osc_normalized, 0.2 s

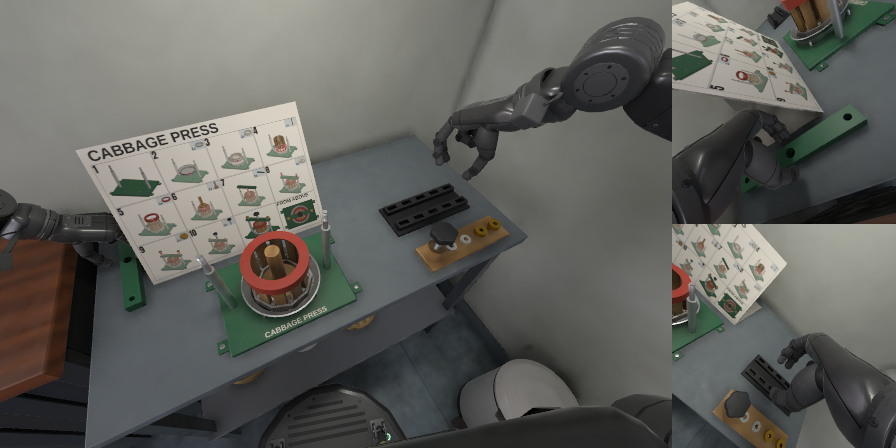R 437 -286 258, 1 0 -100, 88 47 1, 38, tips 15 21 124, 24 73 125, 6 73 125, -10 40 66, -21 39 60. L 493 408 37, 0 0 -100, -34 94 0, 45, tips 15 -17 124, 23 -77 125, 6 -77 125, -10 -40 66, -21 -39 60. Base. Head -9 49. Camera 89 -12 574, 61 -10 -78, -16 -99 1

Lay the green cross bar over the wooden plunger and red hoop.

[0.000, 0.000, 0.000, 0.000, 0.000, 0.000, 0.21, 0.000, 0.000, 0.000, 0.000, 0.000, 0.000, 0.000, 0.000, 0.000, 0.000, 0.000, 0.000, 0.000, 0.000, 0.000, 0.000, -0.001, -0.075, 0.000, 0.000, 0.000, 0.14, -0.001, -0.018, 0.000, 0.000, 0.019, 0.000, 0.000, 0.019, 0.000, 0.000, 0.000, 0.000, 0.000, 0.000, 0.000, 0.000, 0.000, 0.000, 0.000, 0.000]
